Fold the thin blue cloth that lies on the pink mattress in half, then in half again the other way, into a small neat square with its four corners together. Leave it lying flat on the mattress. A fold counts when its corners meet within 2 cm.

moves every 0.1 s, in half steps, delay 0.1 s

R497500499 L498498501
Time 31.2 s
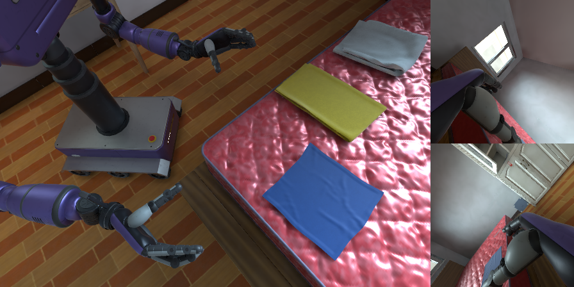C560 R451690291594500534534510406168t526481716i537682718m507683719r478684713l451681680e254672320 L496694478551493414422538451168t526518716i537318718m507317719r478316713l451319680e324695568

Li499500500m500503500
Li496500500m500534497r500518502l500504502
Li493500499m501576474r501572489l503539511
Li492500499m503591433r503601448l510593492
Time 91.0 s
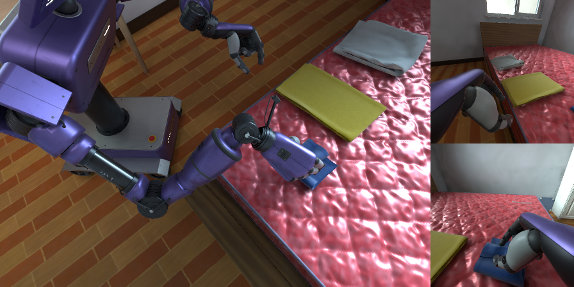C560 R567726355552580528558491419018t526551718i527614720m511576629r483570616l463568605e408725318 L518700464536581454420501440033t526460718i527377720m511424630r483430616l463432604e459655595

R493498509487500490500
R494500507487500490500
R504502494
R518502475
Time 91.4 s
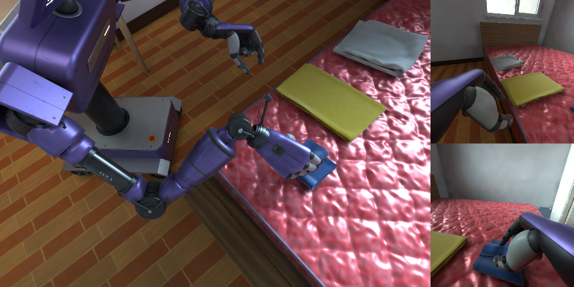C560 R566726355558579520557479420018t526551718i527614720m511576629r483570616l463568605e404727318 L518700464536581454420501440033t526460718i527377720m511424630r483430616l463432604e459655595

R533498454e513482484
R540496440e517476478
R540492435e517476480
R537488443t500495500i499504500e516480487
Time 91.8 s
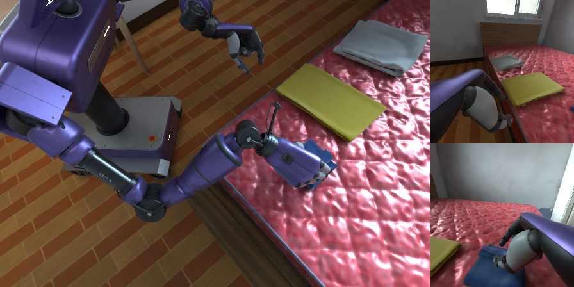C560 R574727345558579521557479421018t526551718i527614720m511576629r483570616l463568605e406724315 L518700464536581454420501440033t526460718i527377720m511424630r483430616l463432604e459655595

R527474456t500490500i499510500e518480492
R514458472t500496500i500503500
R499436487t500492500i500508500
R486422497t500491500i500509500
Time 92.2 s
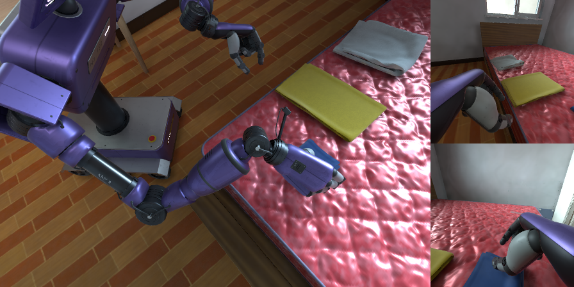C560 R579721338558579522557480421029t526544718i527620720m511576630r483570616l463568605e410719311 L518700464536581454420501440033t526460718i527377720m511424630r483430616l463432604e459655595

R473414503e517480495
R461412505e515480489
R445418508e505486487
R430432510e494494485
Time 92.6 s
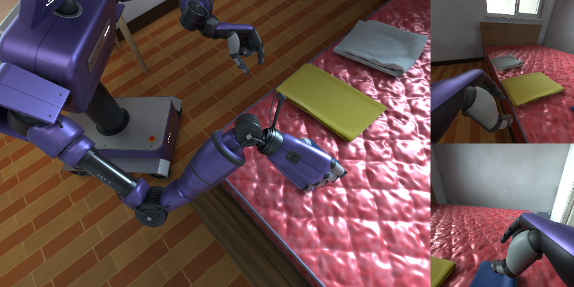C560 R572702338559578520556478420042t526535718i526630720m511576630r483570616l463568605e412716309 L518700464536581454420501440033t526460718i527377720m511424630r483430616l463432604e459655595

R417454509t500499500e480506483
R411476509e468516481
R417500509e462522481
R428510509e463522485
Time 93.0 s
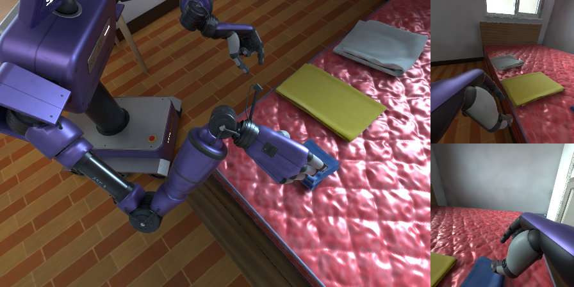C560 R554694340560577520555478420043t526534718i526630720m511576630r483570616l463568605e406717304 L518700464536581454420501440033t526460718i527377720m511424630r483430616l463432604e459655595

R445516508e468518490
R458518504e475514493
R477512501
hold
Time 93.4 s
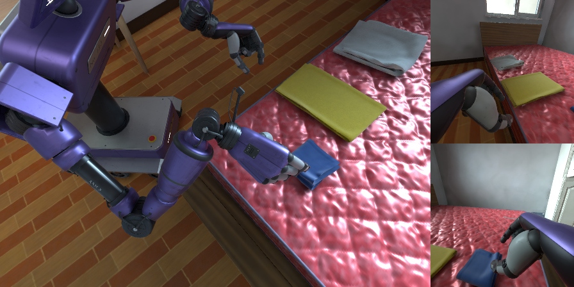C560 R542697341560578520556478420043t526534718i526630720m511576630r483570616l463568605e398722301 L518700464536581454420501440033t526460718i527377720m511424630r483430616l463432604e459655595

hold
hold
R521502487
R545508473
